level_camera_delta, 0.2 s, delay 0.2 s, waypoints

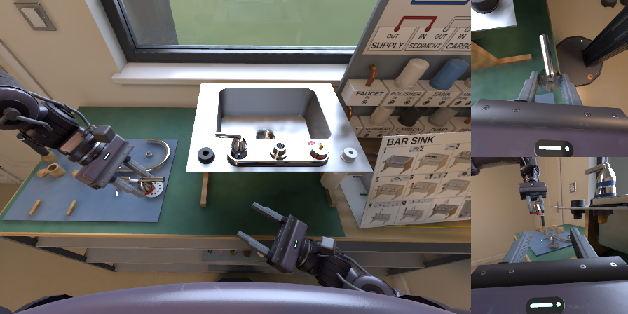R 34 463 162, -86 -19 46, 47 0 88, 66. L -222 430 239, 57 81 -14, -25 0 -97, 35. Base. Head 0 53. Camera 647, 0 80 60, 100 0 0

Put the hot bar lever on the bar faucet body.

R500500500500500501500 L580441494499501500490 B500500500 E501497
